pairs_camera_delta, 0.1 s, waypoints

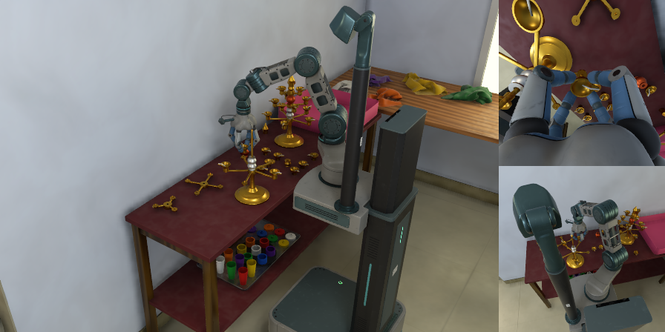R -24 -86 2275, 1 86 51, 43 -46 78, 36, tips 0 -28 156, 27 0 157, 0 27 157, -27 0 157. Base. Camera 1273, 0 -86 -51

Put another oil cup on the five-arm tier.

position x=-1 y=+5 z=+3 rotation rx=+0.0 ry=-0.1 rz=+0.0 grip=-14 thumb thumb_x=+0 thumb_y=+6 thumb_z=-2 index index_x=-12 index_y=+0 index_z=-5 middle middle_x=+0 middle_y=-11 middle_z=-5 ring ring_x=+11 ring_y=+0 ring_z=-5 | base forward=+0 left=+0 turn_left=+0.0
